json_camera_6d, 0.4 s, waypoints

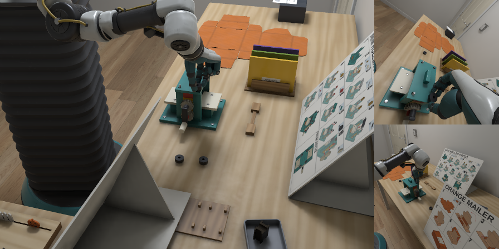R 31 -112 1098, 2 79 61, 52 -53 67, 19, tips 15 27 125, 24 62 126, 6 60 125, -9 40 66, -21 39 59. Base. Camera 720, -1 -79 -61
{"arm": {"position": [0.031, -0.112, 1.098], "rotation": [-0.854, -0.306, 0.422, 0.521, -0.527, 0.672], "gripper": 0.019, "thumb": [0.015, 0.027, 0.125], "index": [0.024, 0.062, 0.126], "middle": [0.006, 0.060, 0.125], "ring": [-0.009, 0.040, 0.066], "little": [-0.021, 0.039, 0.059]}, "base": [0.000, 0.000, 0.000]}

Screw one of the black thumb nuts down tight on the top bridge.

{"arm": {"position": [0.029, -0.111, 1.099], "rotation": [-0.871, -0.292, 0.395, 0.491, -0.538, 0.685], "gripper": 0.002, "thumb": [0.016, 0.037, 0.123], "index": [0.023, 0.056, 0.124], "middle": [0.006, 0.056, 0.124], "ring": [-0.010, 0.040, 0.065], "little": [-0.021, 0.039, 0.058]}, "base": [0.000, 0.000, 0.000]}
